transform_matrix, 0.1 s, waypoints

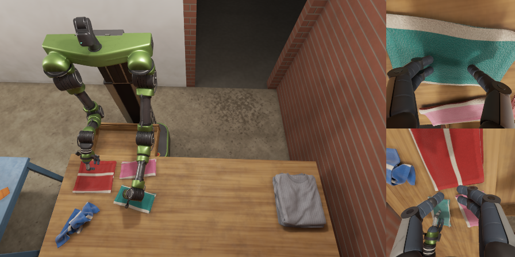R 478 -160 974, 21 0 -98, -96 21 -21, 24, tips 0 -21 145, 12 20 146, -12 20 147. L 663 81 812, 0 0 -100, -26 -96 0, 66, tips 0 42 145, 12 -41 147, -12 -41 147. Base. Camera 895 474 2293, -46 2 -89, 3 100 0
right matrix: -0.204 -0.955 0.214 0.478 -0.978 0.209 0.000 -0.160 -0.045 -0.210 -0.977 0.974; gripper: 0.024; thumb: 0.000 -0.021 0.145; index: 0.012 0.020 0.146; middle: -0.012 0.020 0.147
left matrix: 0.964 -0.265 -0.001 0.663 -0.265 -0.964 0.000 0.081 -0.001 0.001 -1.000 0.812; gripper: 0.066; thumb: 0.000 0.042 0.145; index: 0.012 -0.041 0.147; middle: -0.012 -0.041 0.147
base: 0.000 0.000 0.000

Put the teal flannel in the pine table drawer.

right matrix: -0.198 -0.957 0.212 0.477 -0.980 0.201 -0.005 -0.160 -0.038 -0.208 -0.977 0.974
left matrix: 0.963 -0.269 0.000 0.661 -0.269 -0.963 -0.001 0.081 0.000 0.000 -1.000 0.792
